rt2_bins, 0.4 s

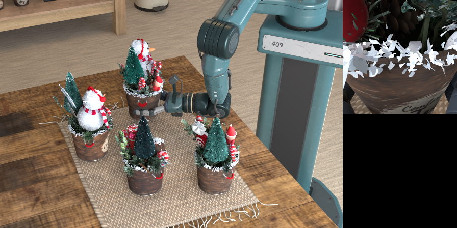R 315 -386 65, 18 -98 -12, -98 -18 0, 84, tips 0 -49 122, 10 50 123, -10 49 123. Camera 1567 178 1021, -76 -29 -59, -36 93 2

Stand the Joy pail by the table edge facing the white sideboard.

0 87 142 128 128 128 101 88 128 128 128 128 128 128 128 128 128
